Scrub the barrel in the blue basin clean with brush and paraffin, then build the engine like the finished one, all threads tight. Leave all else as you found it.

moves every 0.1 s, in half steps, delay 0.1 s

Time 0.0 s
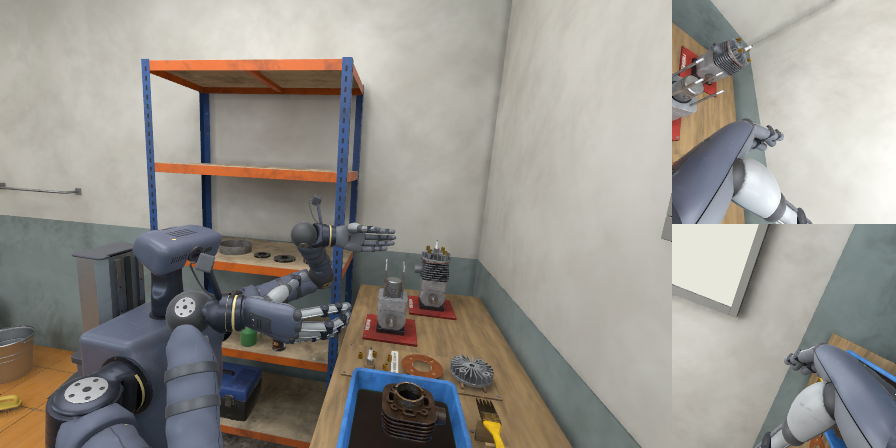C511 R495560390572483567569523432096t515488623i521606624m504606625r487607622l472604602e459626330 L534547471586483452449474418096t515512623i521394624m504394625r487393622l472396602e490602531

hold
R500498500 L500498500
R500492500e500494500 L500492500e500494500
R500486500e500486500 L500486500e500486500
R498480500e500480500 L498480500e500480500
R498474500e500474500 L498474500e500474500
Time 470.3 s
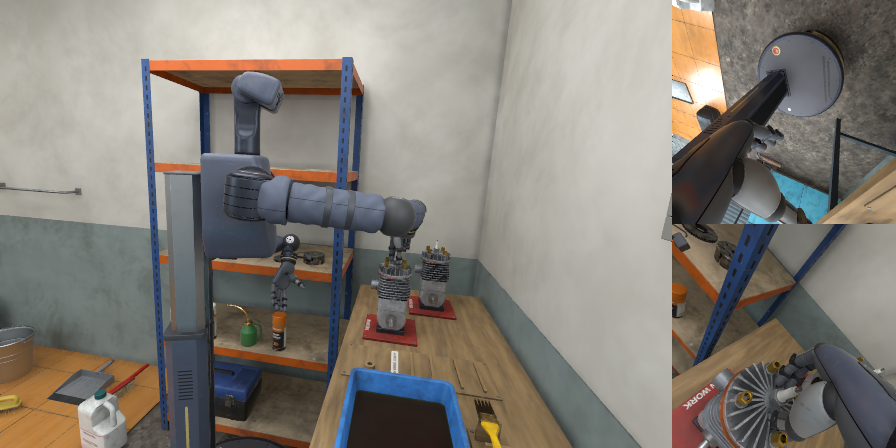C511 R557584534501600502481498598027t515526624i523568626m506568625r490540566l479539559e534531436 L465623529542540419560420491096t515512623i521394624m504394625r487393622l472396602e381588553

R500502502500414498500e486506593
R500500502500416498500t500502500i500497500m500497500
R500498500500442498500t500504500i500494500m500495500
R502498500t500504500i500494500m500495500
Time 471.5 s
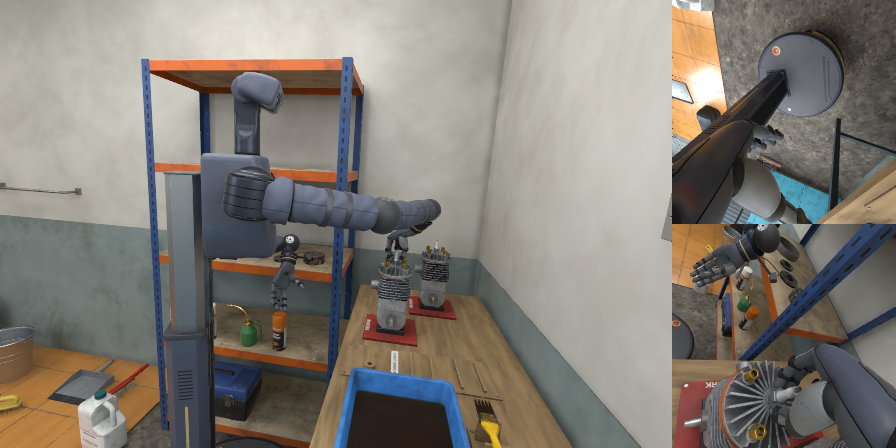C511 R557584534501600502436499577016t515531624i523562625m506562625r490540561l479540556e530533456 L465624530542540419560420492096t515512623i521394624m504394625r487393622l472396602e381588553

R500500498502584502500t501511497i499493498r500500497l500500498e516480409
R502500500502584502500t502513497i499492498m500494498l500501498
R500500500502578502500t503514496m499493498r500501498l500501498e508452454
R500500500502570502500t503515495i499491497m499493497l500501498
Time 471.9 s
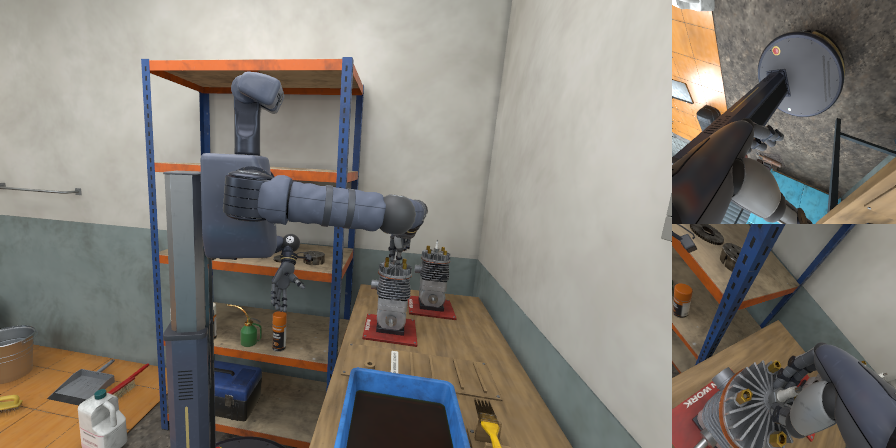C511 R557584534501600502493498600015t514531624i524562625m506562625r490540558l479540553e534529437 L465624529542540419560420491096t515512623i521394624m504394625r487393622l472396602e381588553

R500500500502566502500r500501498
R500500500500564502500t503511497i498493498m500495498r499501499l500501499e500464502
R498500500500566504500t503509498m500496499r499501499e500500500
R500500500500568502500i498493498r500502499e500534506 Le500500498
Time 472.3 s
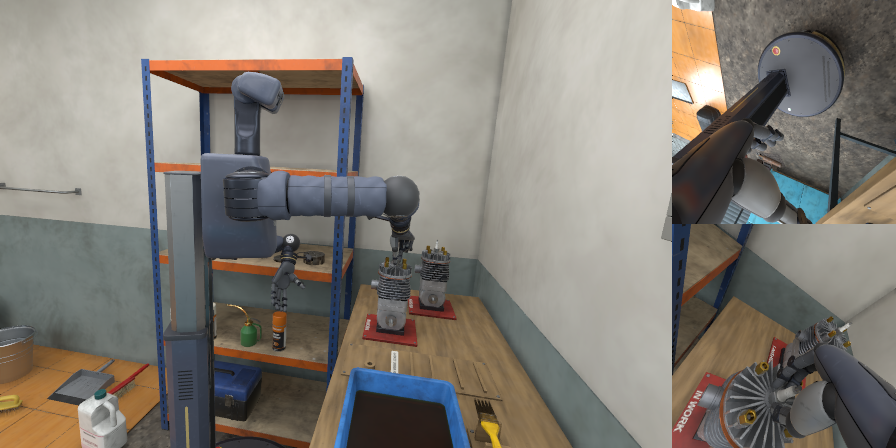C511 R557584534501600502541498591015t514532624i524562626m506561624r490541557l478542551e534519433 L465623530542540419560420491096t515512623i521394624m504394625r487393622l472396602e381588553

R500500500500578502500t504512496i499492497m500495498e499550520 Le500502498
R500500500500592502500t504514496i498491497m500494498
R500500500500602502500i498490497
R500500502500604502500t503514496r499500500
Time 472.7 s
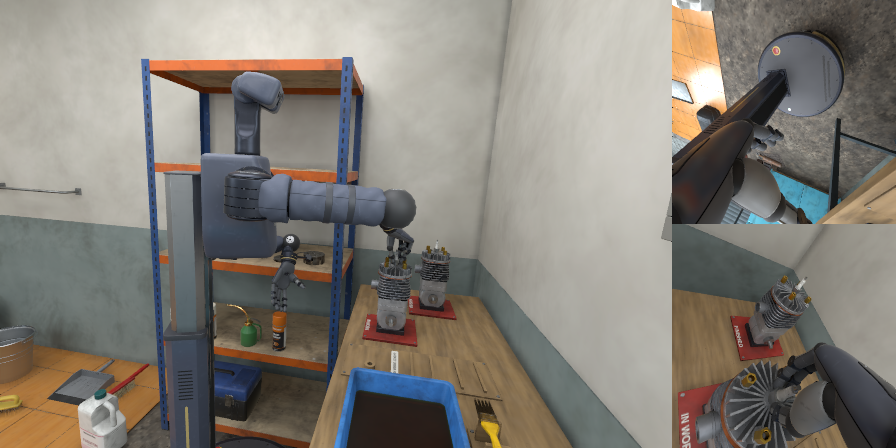C511 R557584534500600502587498550014t515532624i524562625m506561625r490543556l478542551e534526438 L465623529542540419560420491096t515512623i521394624m504394625r487393622l472396602e381588553

R500500502500604502500e482504593
R500500502500604502500t503515495e476496597
R500500502498606504500 Le500502502
R500500502498604504500t504513496i499492497m500496498
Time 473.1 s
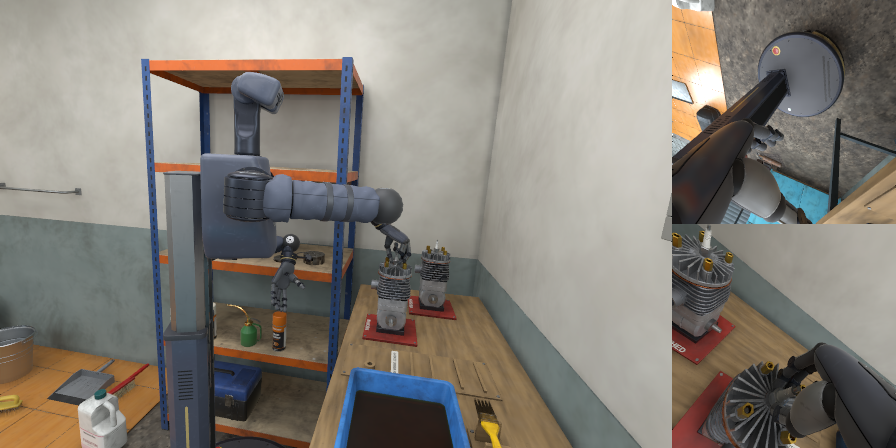C511 R557584534501600503597500475014t514531624i524561625m505560625r490543556l478542551e530527456 L465624529542540419560420491096t515512623i521394624m504394625r487393622l472396602e381588553

R498500500498578502500t502506498i499496499m500498499
R498500500500538502500t501500500i500501500m501500500
Rt501498500i500502500m500501500
R498500500500502502500t501497500i500503500m500502500
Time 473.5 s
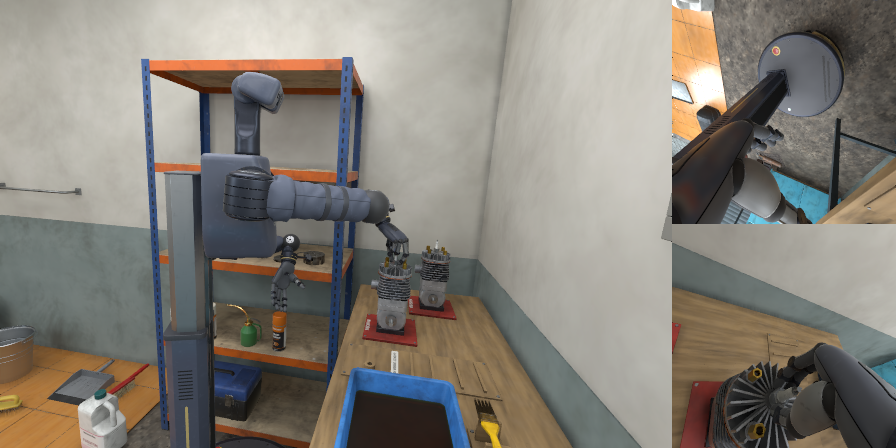C511 R557584534501600503575501434017t513530624i524562626m506562625r490543556l478542551e524530470 L465624530542540419560420491096t515512623i521394624m504394625r487393622l472396602e381588553

R498502500498474502500t501497500i500504500m500504500
R500502500498432500500t501496500i500505500m500505500r500499502l500499502e529486441
R500502498500406498500t501498500m500505500r500499504l501498503e536500414
R500500496500398498500r501497505l501498506
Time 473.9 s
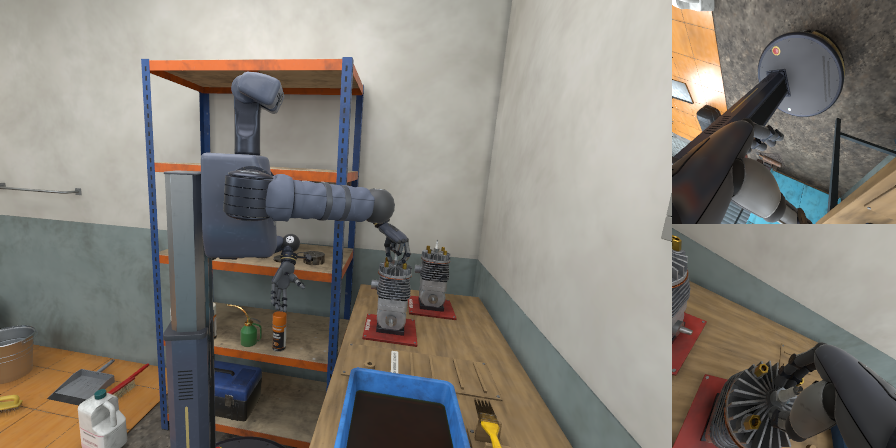C511 R557584535501600502593500463026t514526624i524567626m506566625r490542557l478541552e527528465 L465624530542540419560420492096t515512623i521394624m504394625r487393622l472396602e381588553

R500500496500396498500r500499506l500500504
R500500498500396498500t500499501l500500503
R500500500500396500500r500501503l500500502e514492413
R500500500500398500500m501500500r500500502
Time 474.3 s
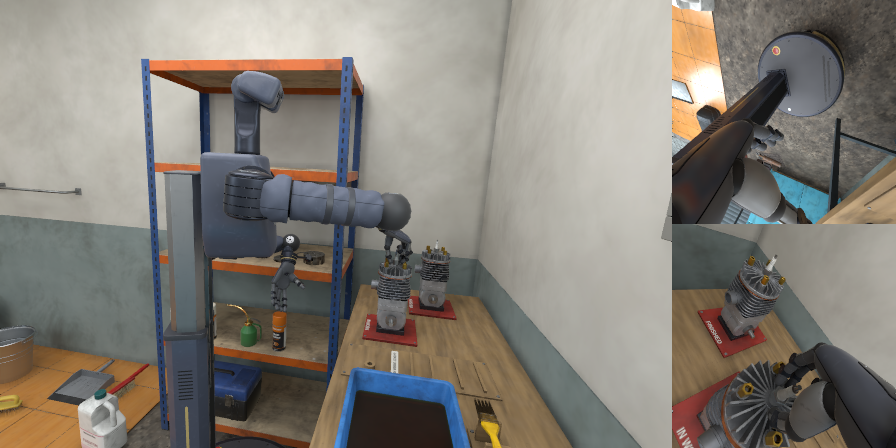C511 R556585534501600502592499540028t515525624i524568626m506569625r490541564l478540557e533529445 L465624529542540419560420491096t515512623i521394624m504394625r487393622l472396602e381587553

R502498500500406498500
R502498500502416498500r500499501l501500501
R502500500502424500500
R502500502500428500500r500500501
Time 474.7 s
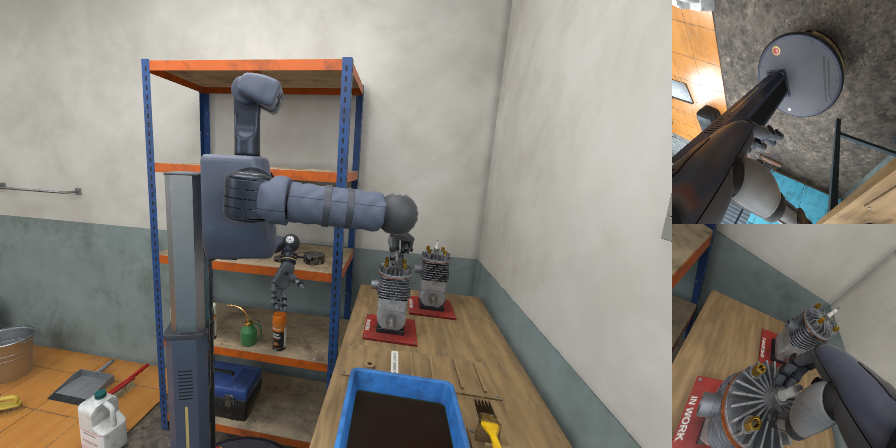C511 R556584534501600502546498589028t515525625i524568626m507568625r490540565l479540559e534529433 L465623529542540419560420491096t515512623i521394624m504394625r487393622l472396602e381588553

R502500502500428500500l500499501
R502500500500428498500
R502500500500422498500
R500500500500416498500
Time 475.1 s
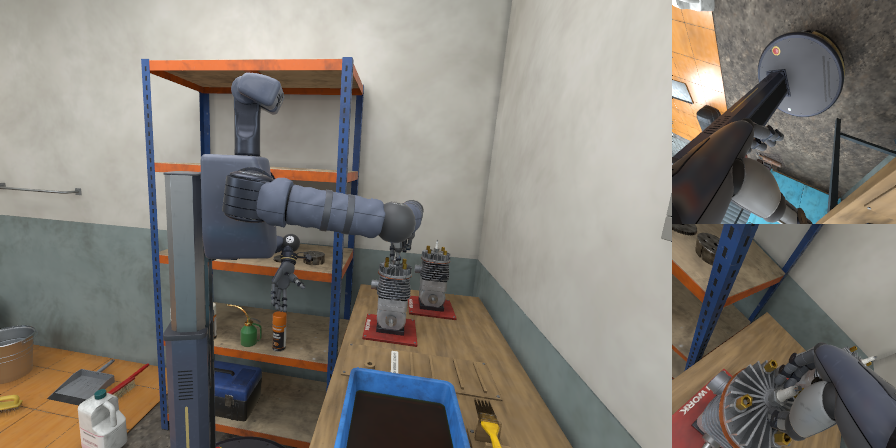C511 R557584534501600502500498600028t515525625i524568626m507568625r490540566l479539560e534534434 L465624530542540419560420491096t515512623i521394624m504394625r487393622l472396602e381588553

R500500502500414498500
R500500502500416498500
R498502502500422498500t500506500i500495500m500497501e476476601
R498500500500452498500i500494500m500496501
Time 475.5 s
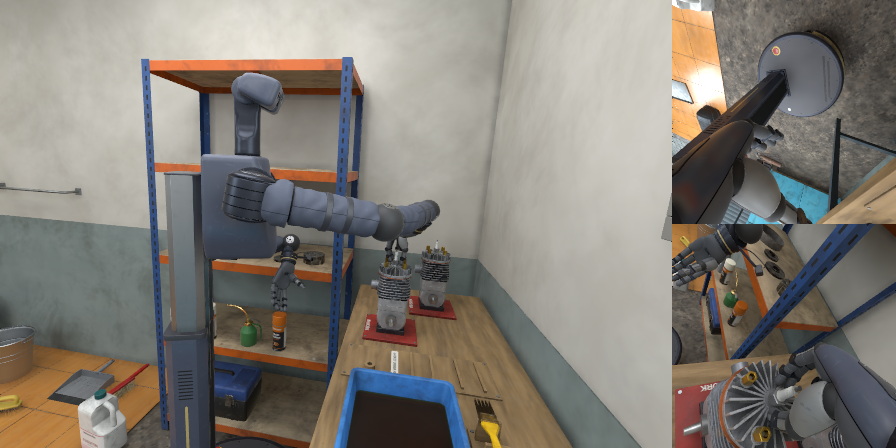C511 R557585534500600502435498576028t515525625i524568626m507568625r490540566l478539560e531537451 L465624530542540419560420491096t515512623i521394624m504394625r487393622l472396602e381588553

Rt500506500i500494500m500496501
Rt500503499i499499499m500499499
Rt501507498i499498499m500498499r500500499l500500499
Rt502511497i499496499m500496498r500500497l501500497
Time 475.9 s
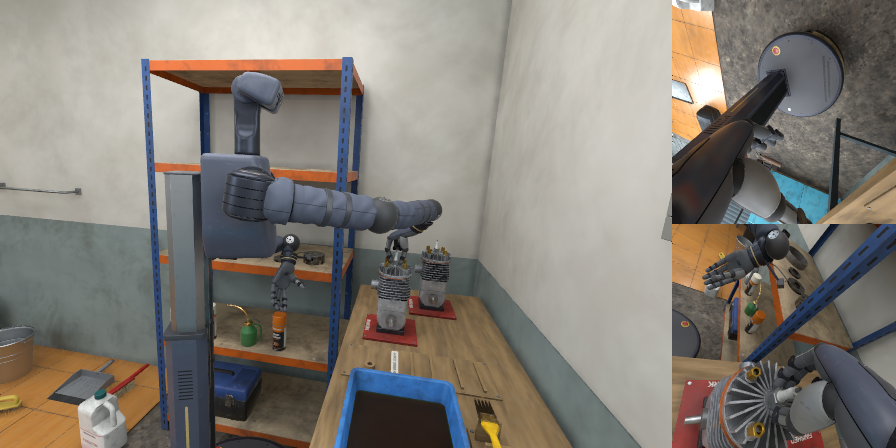C511 R557584534500600503425498566019t514530625i524563625m506564625r490540566l478539560e529534459 L465624529542540419560420491096t515512623i521394624m504394625r487393622l472396602e381588553

Rt502513496i499493498m499494498
R500498500500506500500t502514496i499493498r500500497l501501497
R500500500500536500500t502516495i499492497m500495498r500500497l501501497e516502443
R498500500500568500500i499491497r500500497
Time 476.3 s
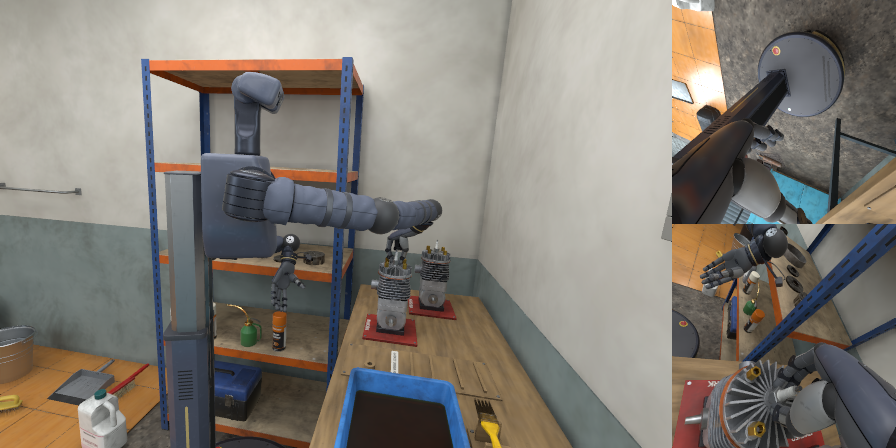C511 R557585534500600502426499568015t515532624i523562625m506561624r490540563l479539557e529534458 L465624530542540419560420492096t515512623i521394624m504394625r487393622l472396602e381588553

R498498498502584502500t502517495r500500497l500500498
R498498498502586502500r500500497l500500498e514482411
R498498500502582502500t504516495l500500498e511456433
R496498502502574502500t504515495r500501498l500501498
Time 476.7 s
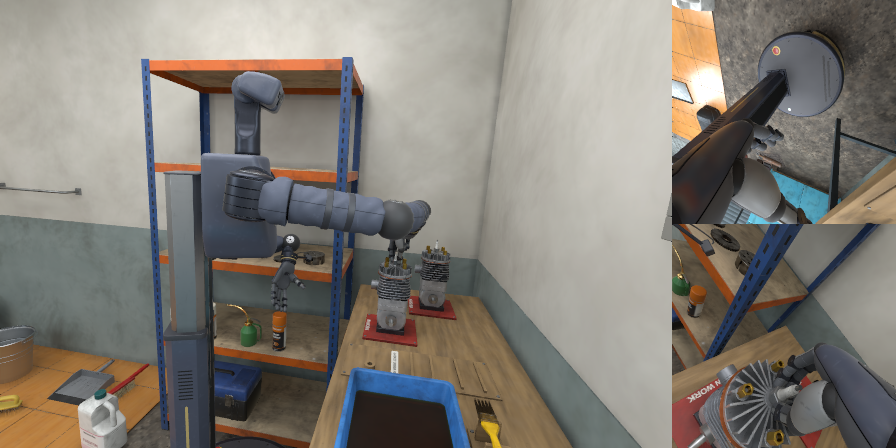C511 R557585534501600502483498598013t513533624i524562625m506561624r490540559l479540553e533533439 L465623529542540419560420491096t515512623i521394624m504394625r487393622l472396602e381588553

R496498502502568502500t504514496
R498498502500566502500
R498498502500566504500t505513496i498492498r500501499l500501499e502482500
R496498502500568502500e500518504 Le500500500
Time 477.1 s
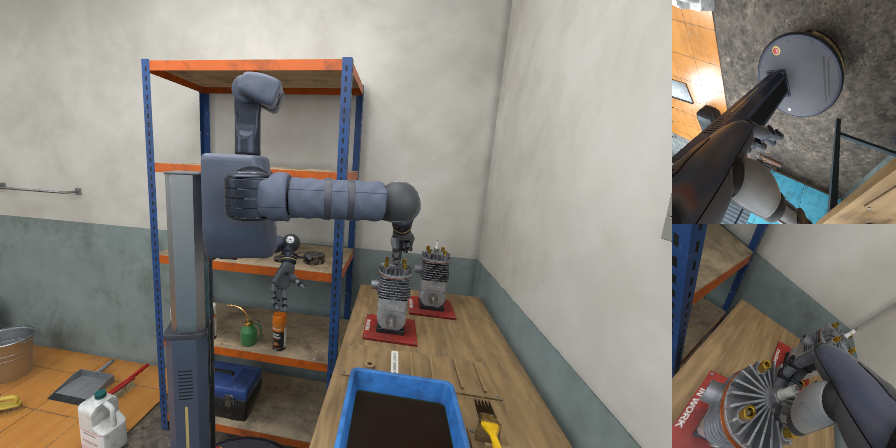C511 R557585534501600502533498594013t512533624i524562625m506561624r490541557l479541552e534522433 L465624529542540419560420491096t515512623i521394624m504394625r487393622l472396602e381588553

R498498502500572502500t505512496m500496499r499501499
R498500502500582502500r499501499
R498498502500594500500t505511497m500497499
R498498504498600500500t505510497i499492497r500501499
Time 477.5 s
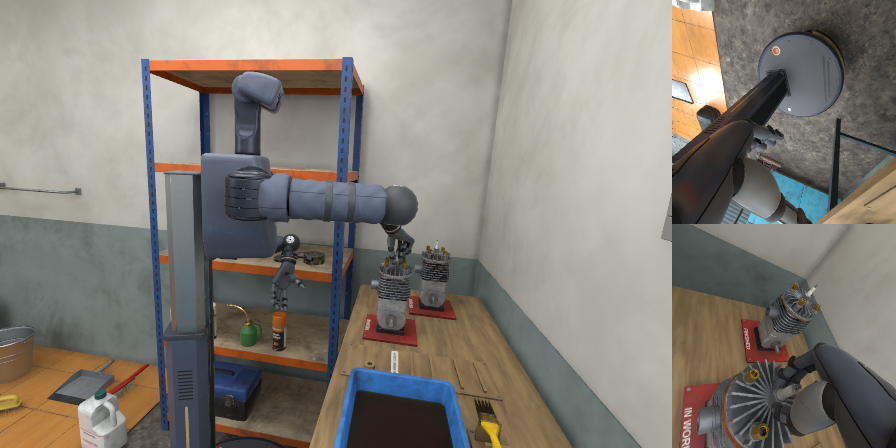C511 R556585534500600503580498560014t513533624i524562625m506562624r490542556l478542551e534524436 L465623529542540419560420491096t515512623i521394624m504394625r487393622l472396602e381588553

R498498504498604502500e486506589
R498498504500604502500t505511497
R498498504500604502500t505513497m499496499
R500498504498604502500t505514496i498491498e464514600
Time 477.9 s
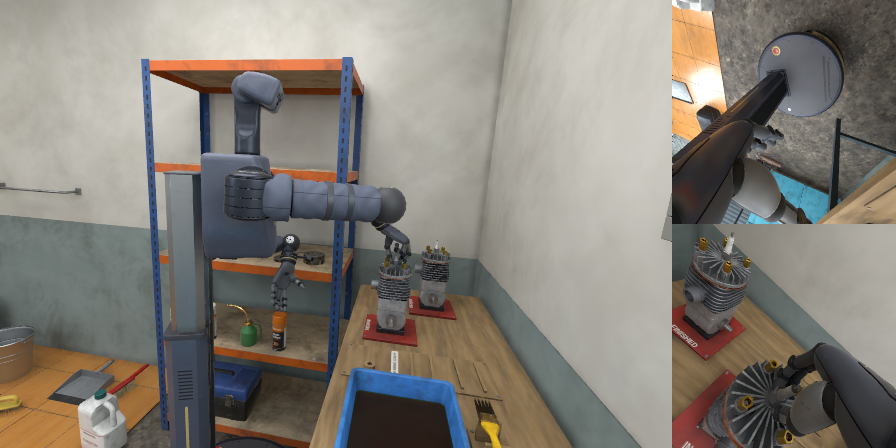C511 R556585534501600503599500488014t513533624i524562625m506561624r490543556l478542551e531526453 L465623529542540419560420491096t515512623i521394624m504394625r487393622l472396602e381588553

R500498504498600502500t504512497i498493498m500497499
R498498502498568502500t502504499i499497499m501499500
R498498502498528502500t500499500i500501500m501501500
R500500500t500497500i501502500m500502500
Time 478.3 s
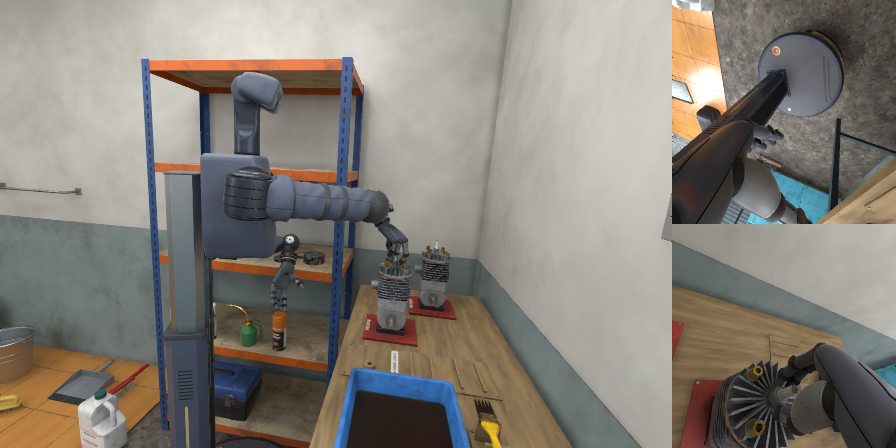C511 R556585535501600503576501435015t513532624i524563625m506562625r490543556l478542551e524529470 L465624530542540419560420492096t515512623i521394624m504394625r487393622l472396602e381588553

R500500500500498502500t501497500i500503500m500503500
R498500500500462500500t501496500i500504500m500504500
R498500500498422498500
R500500496498402498500m500502500e536498408
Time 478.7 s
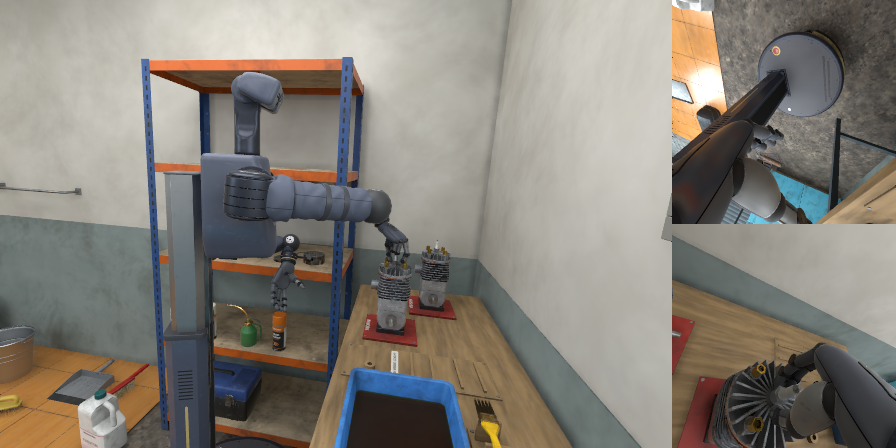C511 R556585535501600502587500451023t513528624i524566625m506566625r490543556l478542551e525529468 L465624530542540419560420492096t515512623i521394624m504394625r487393622l472396602e381588553

R502500496500398500500
R500500498500396500500t500498500r500499502l500499501
R500498500500396498500t501498500r500499504l500499504
R500500500500398498500i500501500l500499503e510496417
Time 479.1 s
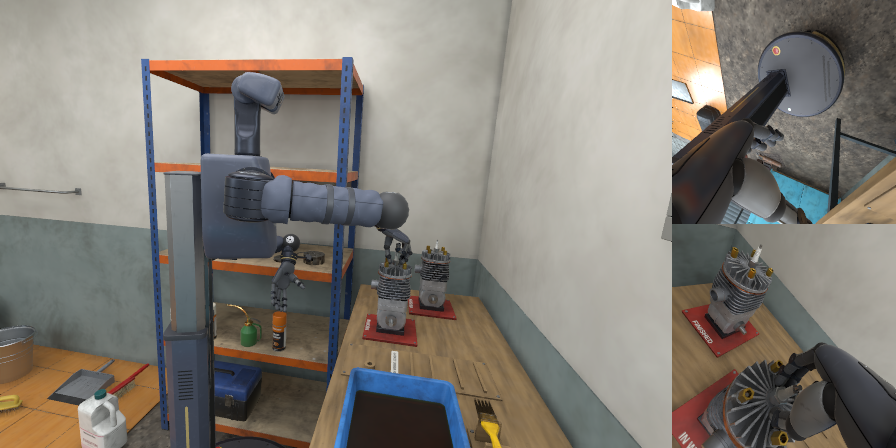C511 R556585534500600502596499527026t513526624i524567626m506567625r490542557l478541552e532529448 L465623529542540419560420491096t515512623i521394624m504394625r487393622l472396602e381588553

R500500498500398498500m500501500r500499506l501499505 Le500498500
R502500498502408498500t501500500r500500504l500500503e504494452
R504500498502420500500r500501503l500500503
R504498502500426500500r500500502
